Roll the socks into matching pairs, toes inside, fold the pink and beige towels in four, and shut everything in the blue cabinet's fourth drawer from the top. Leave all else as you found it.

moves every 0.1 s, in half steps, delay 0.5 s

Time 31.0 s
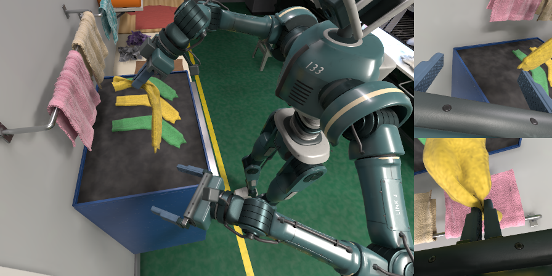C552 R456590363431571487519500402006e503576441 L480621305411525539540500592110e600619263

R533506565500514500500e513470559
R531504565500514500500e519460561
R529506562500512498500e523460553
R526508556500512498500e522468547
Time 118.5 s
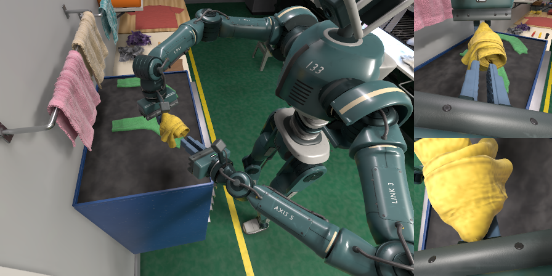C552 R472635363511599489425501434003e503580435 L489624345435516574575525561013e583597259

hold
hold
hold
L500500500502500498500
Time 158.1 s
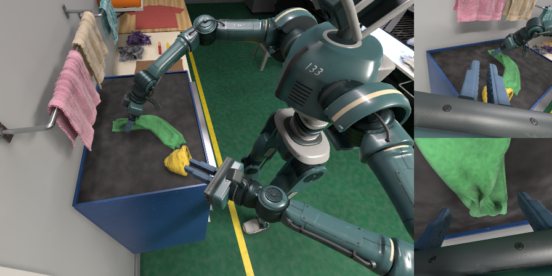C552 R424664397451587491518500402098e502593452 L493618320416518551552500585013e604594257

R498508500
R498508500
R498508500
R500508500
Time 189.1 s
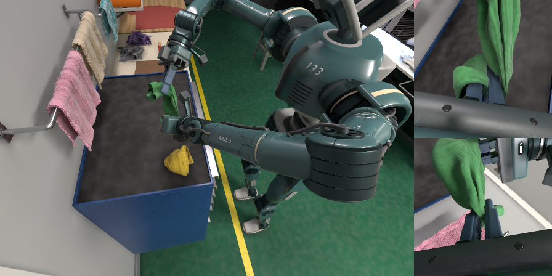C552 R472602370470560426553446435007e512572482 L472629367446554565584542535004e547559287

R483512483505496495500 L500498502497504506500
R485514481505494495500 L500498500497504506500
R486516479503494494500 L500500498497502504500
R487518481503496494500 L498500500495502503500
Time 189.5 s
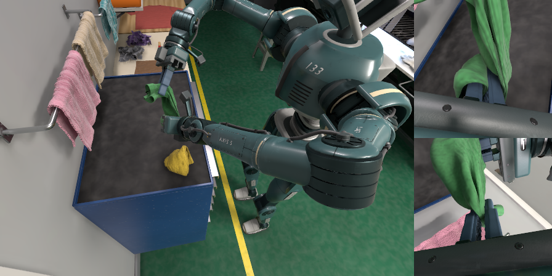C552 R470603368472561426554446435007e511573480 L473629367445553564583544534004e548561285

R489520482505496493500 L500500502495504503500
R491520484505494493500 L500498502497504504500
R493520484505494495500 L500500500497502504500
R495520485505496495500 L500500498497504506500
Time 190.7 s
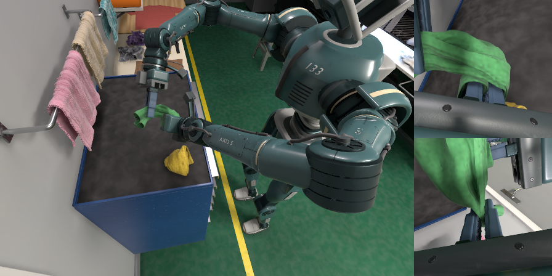C552 R463615356490572432554447435007e503579461 L472629367445553565581553525004e548562285

R507518497505496493500 L500498500497502506500
R509518496503494494500 L500500498497502504500
R509518498505494495500 L500500500497504504500
R506516499505496495500 L500500502497504504500
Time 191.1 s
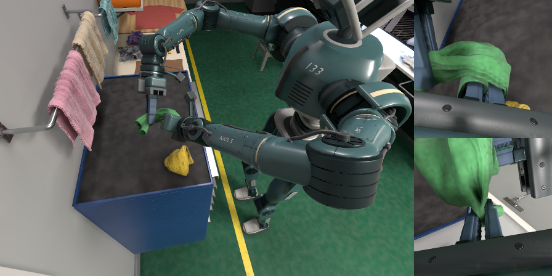C552 R463619355496576435554447435007e503581456 L472629367445553564580556522004e548561285

R504510501503498496500
hold
L500498500
hold
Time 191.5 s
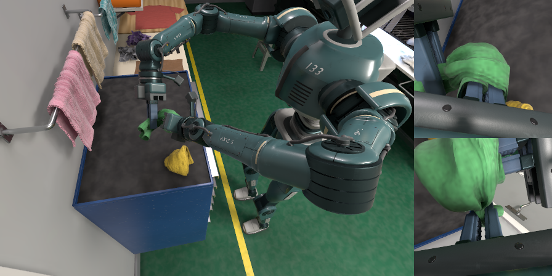C552 R465623353502578437554446435007e502583453 L472629367445553565579558519004e548562284

hold
hold
hold
hold
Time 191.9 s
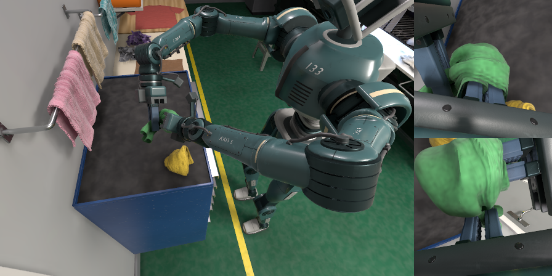C552 R466625354506579439554446435007e502584452 L472629367445553565578560517004e548562285

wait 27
R500500500505500505500 L500498500498506510500
R500500498513500508500 L500496502498510520500
R501500496514500511500 L498494500501510525500
R500500498514500511500 L498494498503508525500
R500500500514500511500 L498494500501508525500
R500502502514500513500 L498494502501508527500
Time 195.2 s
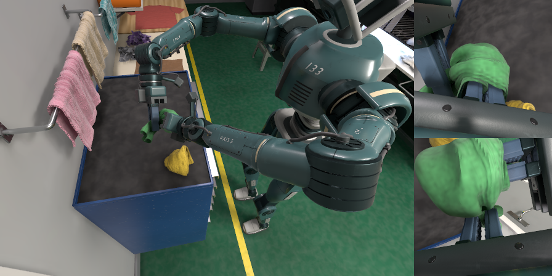C552 R466625354505579440554447435007e502584452 L472629367445553565578561516004e548561285

R500500500512500512500 L500494502501508527500
R500500498512500510500 L500496500501506527500
R500500498514500511500 L500494502501506527500
R500502500514500511500 L500494500503506525500
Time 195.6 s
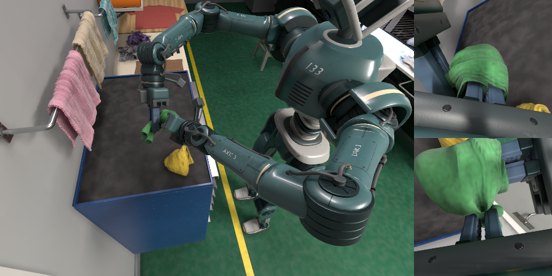C552 R466625353499586448558459430007e502580449 L472628367442542569567573512004e550574278

R500502500514500511500 L500494500501504525500
R500502498512500510500 L500496500501504525500
R500502500507500507500 L500496500501502516500
L500498500
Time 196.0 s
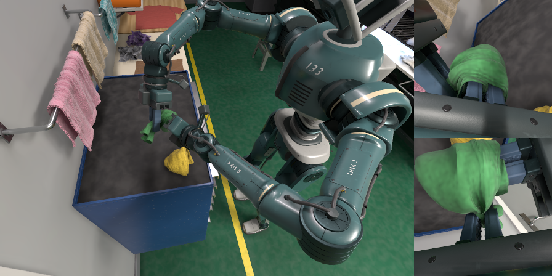C552 R466625354491590457561471427007e503576446 L472627368438530573552585509004e553588273

hold
hold
hold
R500500500
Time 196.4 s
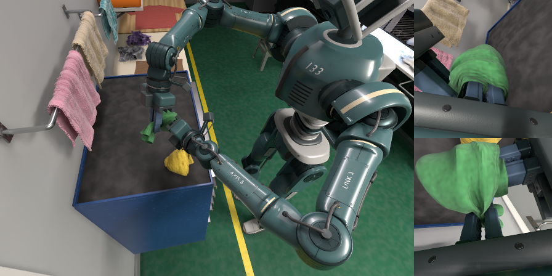C552 R466625353484593466563483425007e504572442 L472627368437518576537592509004e556601272

hold
hold
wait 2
R500502500500500500513
hold
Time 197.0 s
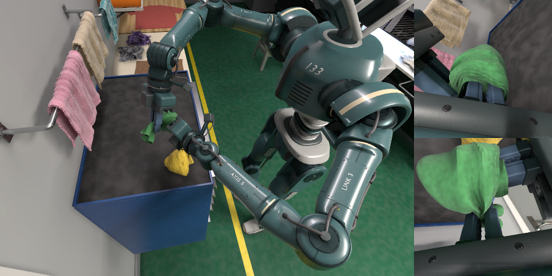C552 R466625354483593466563484424007e504571442 L472626368437517575536593510004e557603272

hold
hold
R500498498500500500520
hold
hold
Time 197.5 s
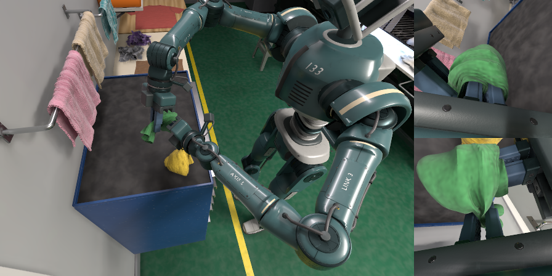C552 R466625354484593466563483425013e504571442 L472626368437517576536593510004e557603272

hold
hold
hold
hold
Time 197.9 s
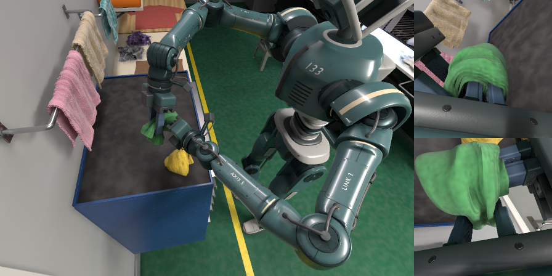C552 R466625354484593466563483424033e504571442 L472626368437517576536593510004e557603272

R504474509
R509448518
R511442518
R509452518500502500540
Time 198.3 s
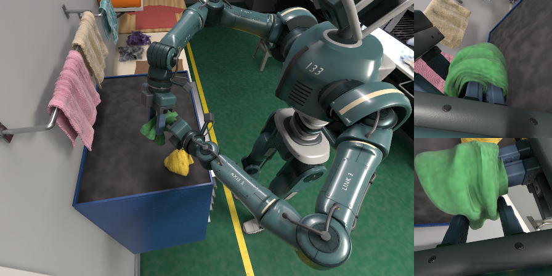C552 R466625354484593466563483424040e504571442 L472626368437517575536593510004e557603272

R503470515501508496540
R501488514501518492540
R499496514502524490540
R499496514502528488540
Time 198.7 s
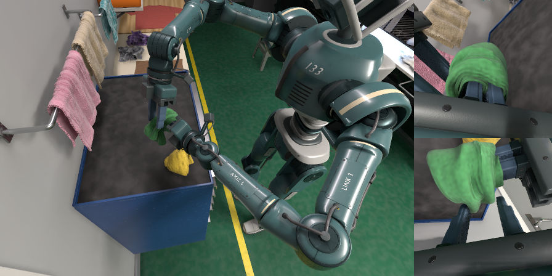C552 R467618356483593466563484424040e504569444 L472626368437517575536593510004e557603272

R499496514503530486540
R499498514505530487540
R498500512502530488500
R500500512502532488500
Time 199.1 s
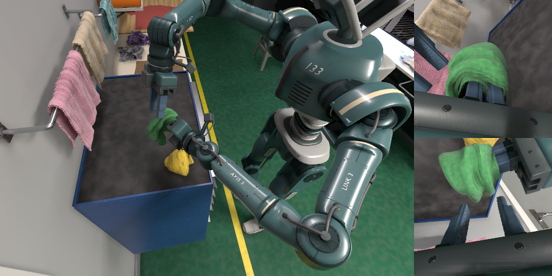C552 R468612359484593468555482419046e506565447 L472626368437517575536593510004e557603272

R500498512502532488500
R500498510502530488500
R500500510502530488500
R500500510502530488500e504490491
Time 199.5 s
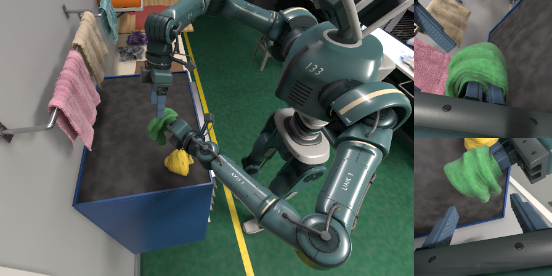C552 R468611363486595474534480408082e506563446 L472626368437517575536593510004e557603272

R498500510503530486500
R500500508503530486500
R500500508502530488500
R500502508502530488500
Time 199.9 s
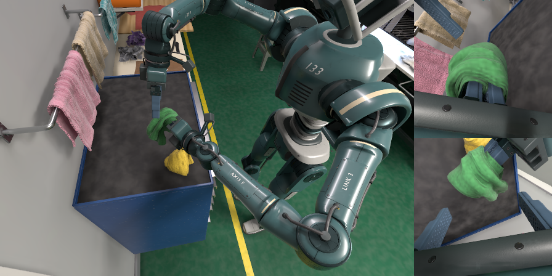C552 R468611365489597478509479403099e507562445 L472626368437517575536593510004e557603272

R500502508502530488500
R501504506504530489500
R501506506502530488500
R501508506503530486500
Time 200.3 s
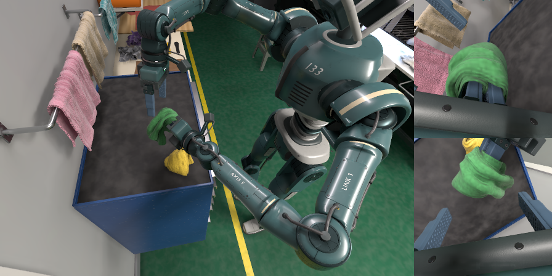C552 R468611367493598482484482403099e507561443 L472626368437517575536593510004e557603272

R499508506503530486500
R501510504502528488500
R501510506502530488500
R501510506502530488500
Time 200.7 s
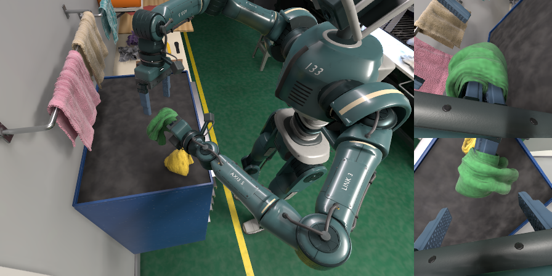C552 R468612369498599486461486409099e507561442 L472626368437517575536593510004e557603272

R501512504502530488500
R501512504502528488500
R500506502501518492500
R500502500
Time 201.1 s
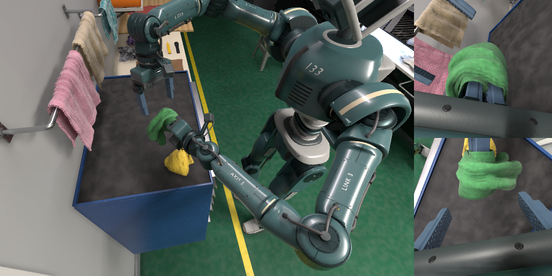C552 R468614370504599487440492420099e507563440 L472626368437517575536593510004e557603272

hold
hold
hold
hold
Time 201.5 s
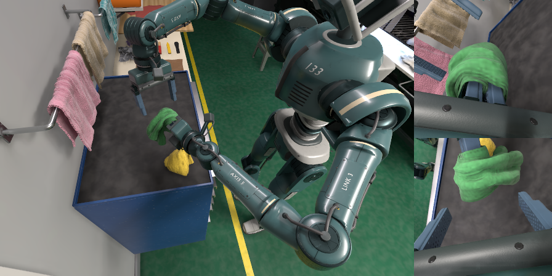C552 R468616371510599487424499435099e506564439 L472626368437517575536593510004e557603272

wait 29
R502514498500500500496
R504526499
R504532499e497504504
R502532498
R505532497
R505532497500500500496
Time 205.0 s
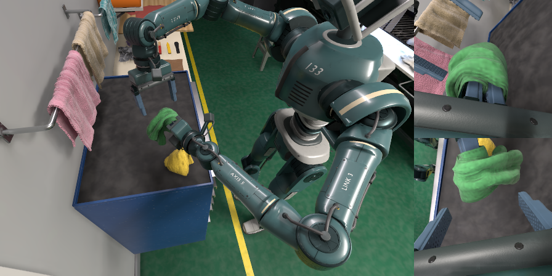C552 R468616371510599487423500436099e506564439 L472626368437517575536593510004e557603272

R502532498
R503532496
R505532497
R503530494
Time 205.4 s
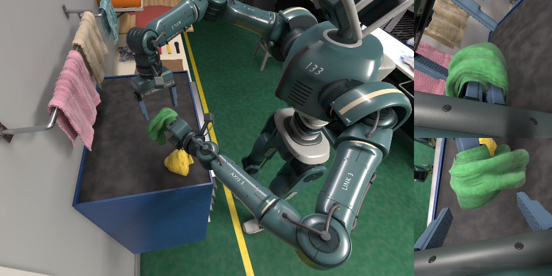C552 R469622370510599487423500436095e506566440 L472626368437517575536593510004e557603272

R500518498
hold
hold
hold
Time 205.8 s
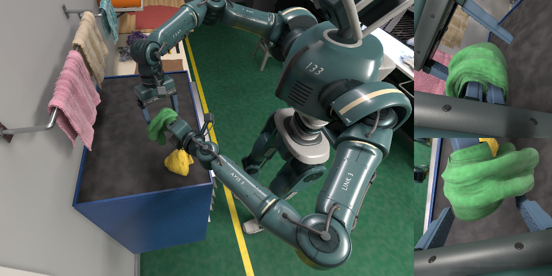C552 R470629370510599487423500436091e505569440 L472626368437517575536593510004e557603272

hold
R500500498500500500496
hold
R500500500500500500496
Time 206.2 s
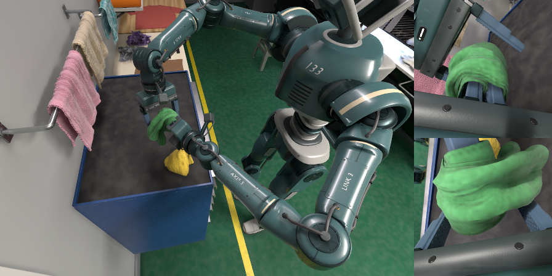C552 R470634369510599487423500436091e504571440 L472626368437517575536593510004e557603272

hold
R500500500500500500496
hold
R500500500500500500496
hold
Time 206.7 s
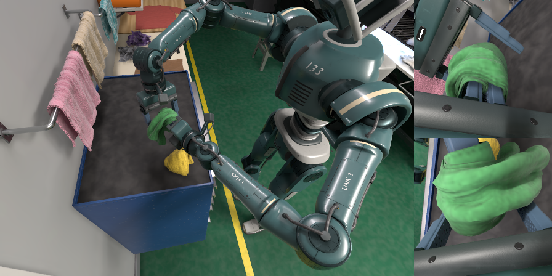C552 R470634369510599487423500436084e504571440 L472626368437517575536593510004e557603272

R500500500500500500496
hold
R500500500500500500496
hold
